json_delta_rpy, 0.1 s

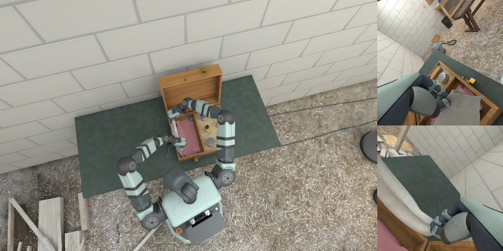R 553 -152 1027, 1 3 -100, 30 95 3, 0, tips 11 31 103, 17 36 103, 3 42 103, -11 38 102. L 361 -110 1039, -1 -1 -100, 30 95 -1, 0, tips 14 -32 103, 18 -44 104, 3 -37 105, -11 -38 102. Base. Camera -25 29 2484, 32 -16 -94, -48 -88 -1

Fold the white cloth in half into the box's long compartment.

{"right": {"position": {"x": -1.2, "y": -21.0, "z": -0.7}, "rotation": {"roll": -0.3, "pitch": -0.1, "yaw": -0.3}}, "left": {"position": {"x": -0.4, "y": -20.4, "z": 0.8}, "rotation": {"roll": -0.2, "pitch": -0.4, "yaw": -0.7}}}
